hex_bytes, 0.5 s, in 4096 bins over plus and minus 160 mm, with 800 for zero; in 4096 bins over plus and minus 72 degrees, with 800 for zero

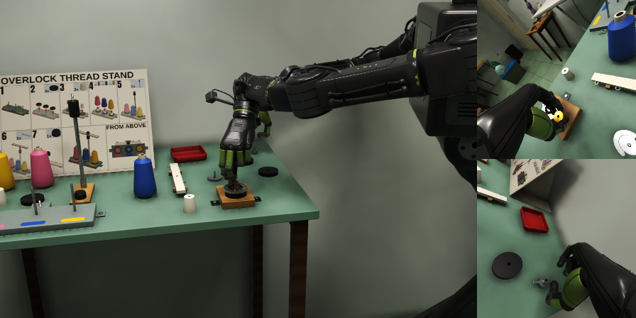R 38 480 1513, -9 100 3, -90 -9 42, 17, tips 17 25 107, 18 70 108, 6 44 74, -10 40 66, -22 39 60. L -23 473 1198, 0 100 0, 32 0 95, 17, tips 16 -31 124, 24 -62 125, 7 -64 125, -10 -43 56, -22 -42 51. Base. Camera 1332, 0 34 94, 100 1 0

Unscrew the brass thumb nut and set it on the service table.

800800800800800800D0C8008008008008008008008008008008008008008008007FB7FF7FF7FF8047DBFAB7F882080E8027F38077FC7ED806800800800800800800800800800
